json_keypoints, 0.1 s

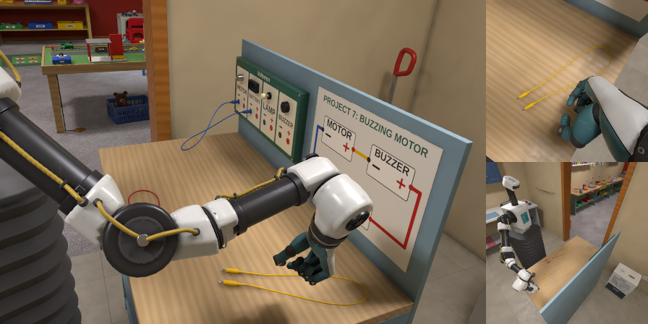R 435 -426 931, -48 51 -71, 79 -10 -61, 8, tips 17 31 106, 18 64 108, 7 44 74, -10 40 66, -22 39 60. Base. Camera -46 -800 1464, 62 64 -45, 74 -67 5
{"arm": {"points": [492.3, -487.9, 1016.7, 423.6, -425.0, 939.8, 445.5, -427.9, 922.9], "thumb": [17.1, 30.8, 106.1], "index": [17.8, 63.7, 107.5], "middle": [6.5, 43.6, 74.3], "ring": [-9.9, 40.3, 66.3], "little": [-21.6, 38.7, 59.9]}, "base": [0.0, 0.0, 0.000]}

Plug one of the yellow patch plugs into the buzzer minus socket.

{"arm": {"points": [489.3, -454.5, 1007.8, 416.8, -404.4, 925.3, 440.5, -398.7, 912.6], "thumb": [17.0, 30.7, 106.2], "index": [17.2, 63.2, 107.7], "middle": [6.6, 43.6, 73.6], "ring": [-9.9, 40.3, 65.6], "little": [-21.4, 38.8, 59.2]}, "base": [0.0, -0.1, 0.000]}
